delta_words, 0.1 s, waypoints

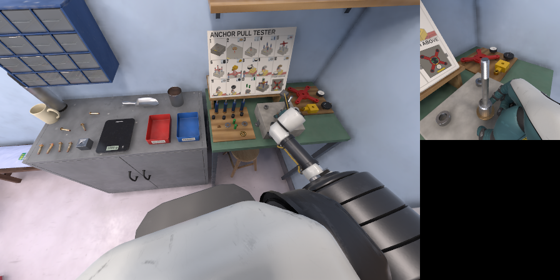R 363 589 505, -19 83 53, 94 -1 35, 27, tips 16 21 124, 15 82 126, 6 44 74, -10 40 66, -21 39 60. Base. Camera 1505, 0 86 52, 100 0 0

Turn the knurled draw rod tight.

R right 21 away 1 tipaway 0 close 5t500499500i500490499m500500500r500499500l500500500 B500500500
